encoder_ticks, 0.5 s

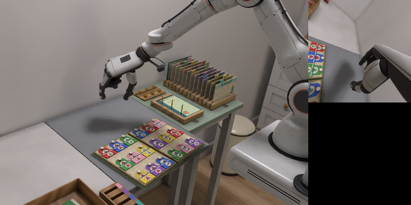R joints -6 39 95 -101 -37 73, 730 190 145, 20 1 -98, 46 88 10, 46, tips 21 20 177, 21 113 178, 9 62 105, -14 57 94, -30 56 85. Torso joints 583. Base. Camera -253 1001 825, 60 -64 -48, -69 -72 9
1982,2487,3127,899,1629,2878,46,21,20,177,21,113,178,9,62,105,-14,57,94,-30,56,85,583,0,0,2048

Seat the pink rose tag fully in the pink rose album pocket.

1986,2497,3111,899,1628,2877,47,21,20,177,21,113,178,9,62,105,-14,57,94,-30,56,84,583,0,0,2048
